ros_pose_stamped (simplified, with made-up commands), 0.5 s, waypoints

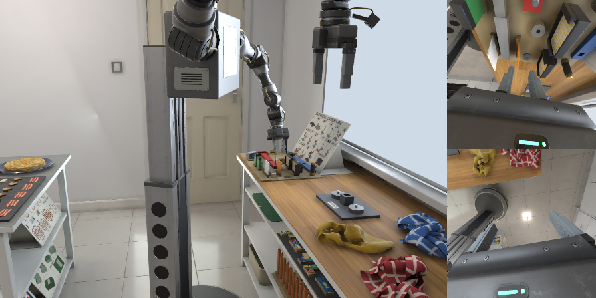R 460 -420 558, 0 0 -100, 48 -88 0, 110. L 281 534 120, 20 -46 -86, 96 29 6, 31. Base. Camera 420 -1325 629, -22 94 -26, 97 23 0
right_pose: {position: {x: 0.4596, y: -0.4203, z: 0.5579}, orientation: {x: 0.969, y: 0.247, z: 0.000, w: 0.000}}
right_gripper: {position: 0.1100}
left_pose: {position: {x: 0.2807, y: 0.5339, z: 0.1201}, orientation: {x: 0.582, y: 0.770, z: -0.131, w: 0.226}}
left_gripper: {position: 0.0306}
base: {forward: 0.0000, left: 0.0000, turn_left: 0.000}

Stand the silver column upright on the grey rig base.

right_pose: {position: {x: 0.4595, y: -0.4203, z: 0.5579}, orientation: {x: 0.969, y: 0.247, z: 0.000, w: 0.001}}
left_pose: {position: {x: 0.2168, y: 0.5561, z: 0.0740}, orientation: {x: 0.533, y: 0.799, z: -0.154, w: 0.231}}
